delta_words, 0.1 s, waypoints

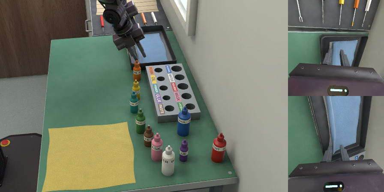R -21 768 1231, 42 91 6, 90 -42 12, 24. L -48 768 1431, 41 91 5, 90 -41 12, 24. Base. Camera 1610, 0 62 79, 100 1 0

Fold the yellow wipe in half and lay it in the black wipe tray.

R left 16 up 28 near 2 tipaway 0 L left 15 up 28 near 1 tipaway 0 B500501499
